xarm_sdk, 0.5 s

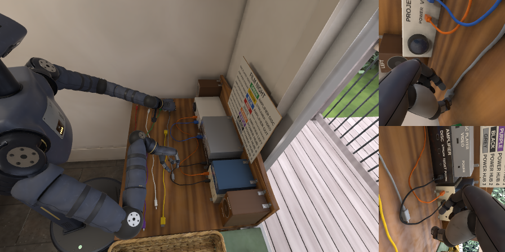R 511 -183 96, 14 -62 -77, 98 19 2, 14, tips 15 26 124, 15 68 125, 6 43 74, -10 40 66, -21 39 60. L 638 279 22, 21 59 -78, -95 31 -2, 7, tips 16 -31 124, 16 -63 124, 7 -43 74, -10 -40 66, -22 -39 60. Base. Camera 362 -593 870, 30 60 -74, 93 -36 9
right.set_servo_cartesian([511.2, -183.5, 95.8, 178.3, 39.2, 99.9])
right.set_gripper_position(126)
right.move_thumb(15.1, 26.2, 124.4)
right.move_index(15.0, 68.0, 125.3)
right.move_middle(5.8, 42.9, 74.0)
right.move_ring(-9.8, 40.4, 65.8)
right.move_little(-21.0, 39.2, 59.7)
left.set_servo_cartesian([638.1, 279.5, 21.7, -178.4, 38.9, -106.9])
left.set_gripper_position(60)
left.move_thumb(15.6, -31.3, 123.5)
left.move_index(15.9, -62.9, 124.4)
left.move_middle(6.7, -43.3, 73.8)
left.move_ring(-9.8, -40.2, 65.9)
left.move_little(-21.6, -38.6, 59.6)
base.move(0.0, 0.0, 0.0)

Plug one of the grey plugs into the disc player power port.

right.set_servo_cartesian([511.3, -183.6, 95.7, 178.3, 39.2, 99.9])
right.move_thumb(15.3, 26.3, 124.4)
right.move_index(14.6, 67.7, 125.1)
right.move_middle(5.7, 43.1, 74.3)
right.move_ring(-10.0, 40.0, 65.1)
right.move_little(-21.6, 39.2, 59.3)
left.set_servo_cartesian([638.3, 279.3, 11.7, -178.3, 38.9, -106.9])
left.set_gripper_position(87)
left.move_thumb(15.2, -30.2, 124.9)
left.move_index(15.3, -63.0, 125.7)
left.move_middle(6.6, -43.3, 74.0)
left.move_ring(-9.9, -39.9, 66.1)
left.move_little(-21.2, -38.7, 59.7)
